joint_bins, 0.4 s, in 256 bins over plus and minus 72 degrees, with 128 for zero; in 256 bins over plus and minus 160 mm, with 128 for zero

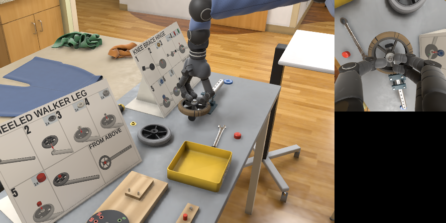R joints 109 40 -111 98 -80 13 151, 797 -261 917, -1 0 -100, 100 -7 -1, 13, tips 0 -19 159, 15 17 160, -15 17 160. Torso joints 604. Base. Camera 116 740 1585, 55 -66 -51, -77 -64 1

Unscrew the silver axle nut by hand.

130 127 124 128 131 129 125 0 128 134 128 128 125 128 128 121 129 128 128 128 128
